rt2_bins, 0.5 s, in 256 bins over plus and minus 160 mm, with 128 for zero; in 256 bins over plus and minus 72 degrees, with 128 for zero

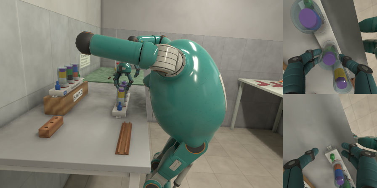R 362 -280 152, 0 0 -100, -99 15 0, 60, tips 0 -39 145, 12 38 147, -12 38 147. L 327 -33 117, 0 0 -100, -98 20 -1, 42, tips 0 30 145, 12 -30 147, -12 -29 146. Base. Camera -35 958 386, 23 -93 -28, -96 -26 7

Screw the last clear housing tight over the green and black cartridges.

0 128 128 128 128 128 128 133 128 128 128 128 128 128 128 128 128 128 129 142 128 128 128 143 128 143 130 128 113 130 128 114 129 128 128 128
